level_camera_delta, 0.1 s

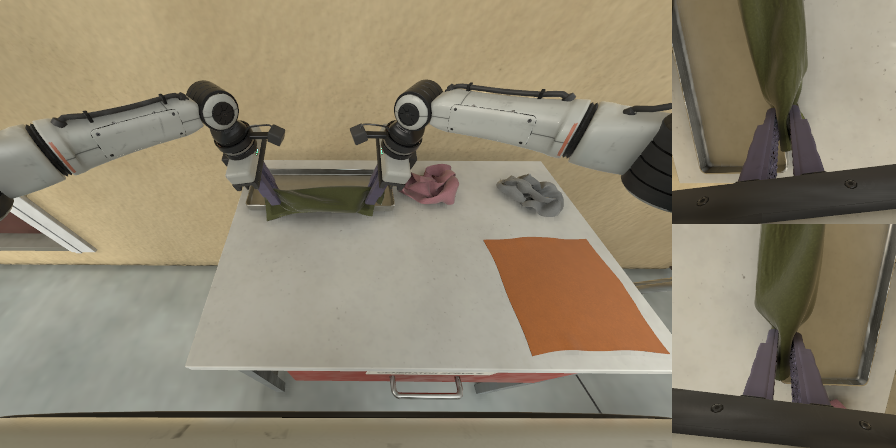R 86 457 445, -18 97 17, 2 -17 98, 14. L -150 457 443, 18 97 17, 1 17 -99, 13. Base. Head 0 52. Camera 1332, 0 79 62, 100 0 0

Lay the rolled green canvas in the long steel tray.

R501501516502500500493 L500500517502500500494 E500500
